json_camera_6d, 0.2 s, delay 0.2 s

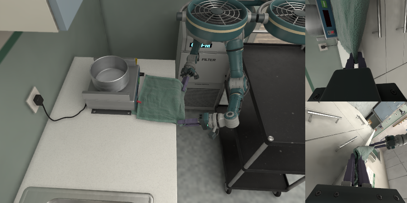R 170 -68 1240, -33 84 -44, 61 -17 -77, 6. L 134 104 1036, -89 11 43, 40 62 67, 9. Camera 1796, 0 -62 -79
{"right": {"position": [0.170, -0.068, 1.240], "rotation": [0.719, 0.522, 0.458, 0.613, -0.167, -0.772], "gripper": 0.006}, "left": {"position": [0.134, 0.104, 1.036], "rotation": [0.195, -0.773, 0.604, 0.405, 0.624, 0.668], "gripper": 0.009}}

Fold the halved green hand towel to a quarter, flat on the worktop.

{"right": {"position": [0.186, -0.091, 1.215], "rotation": [0.958, 0.248, 0.142, 0.236, -0.410, -0.881], "gripper": 0.007}, "left": {"position": [0.135, 0.099, 1.029], "rotation": [0.195, -0.768, 0.610, 0.415, 0.628, 0.658], "gripper": 0.007}}
